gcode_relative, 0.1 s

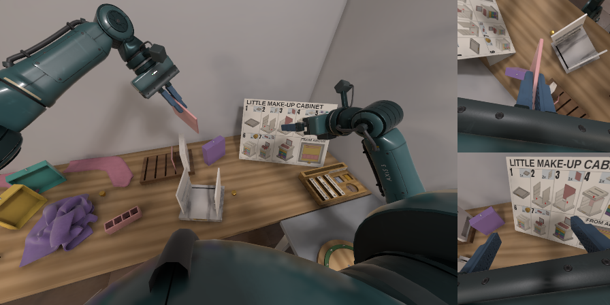R 463 -361 302, 82 7 -56, 8 -100 -1, 110. L 552 8 368, -9 -47 -88, -48 79 -38, 6. Base. Head -15 44. Camera 109 -21 586, 69 -19 -69, -26 -97 0

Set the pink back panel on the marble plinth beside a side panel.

T2 G91 G1 X-4.7 Y-5.9 Z-7.9 A-1.3 B6.6 C6.5 S0.1
